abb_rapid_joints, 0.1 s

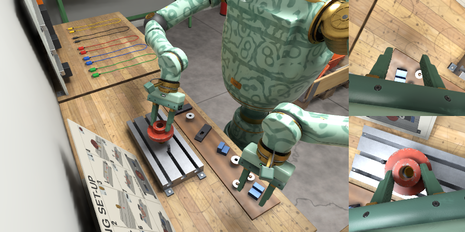R joints 71 17 -85 99 72 -88 -102, 483 28 121, 40 25 -88, 52 -85 0, 47. L joints 49 77 -61 126 84 -92 -82, 394 368 127, 29 10 -95, 33 -94 0, 51. Torso joints 423. Base. Camera 694 545 688, -33 -65 -69, -88 48 -3
T_ROB_R: MoveAbsJ [70.7,16.8,-84.6,99.1,72.3,-87.8,-102.1], vmax, fine, tool0;
T_ROB_R: g_MoveTo 47.3;
T_ROB_L: MoveAbsJ [48.9,76.9,-61.3,126.4,83.7,-91.6,-82.4], vmax, fine, tool0;
T_ROB_L: g_MoveTo 50.7;
Set_torso [423.1];
Set_base [0.0,0.0,0.0];

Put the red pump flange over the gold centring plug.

T_ROB_R: MoveAbsJ [70.8,17.0,-84.7,99.6,72.1,-88.2,-101.7], vmax, fine, tool0;
T_ROB_R: g_MoveTo 37.0;
T_ROB_L: MoveAbsJ [48.8,77.0,-61.3,126.5,83.6,-91.5,-82.4], vmax, fine, tool0;
Set_base [0.0,-0.1,0.0];
